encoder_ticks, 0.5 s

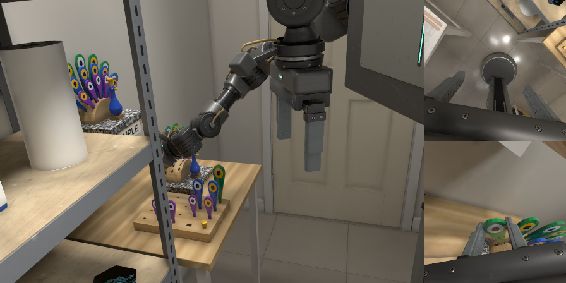R joints 47 47 -87 77 12 -75 -120, 620 -539 163, 54 -72 -43, -35 -66 66, 38. L joints 120 21 -100 138 -70 19 -153, 361 139 440, 0 0 -100, 0 -100 0, 110. Torso joints 906. Base. Camera 540 624 663, -10 -92 -38, -99 14 -8
2584,2580,1061,2919,2190,1190,687,38,3408,2292,911,3614,1250,2267,310,110,906,0,0,2048

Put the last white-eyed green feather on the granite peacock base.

2579,2576,1051,2898,2195,1205,694,28,3408,2292,911,3613,1250,2267,309,110,906,0,0,2048
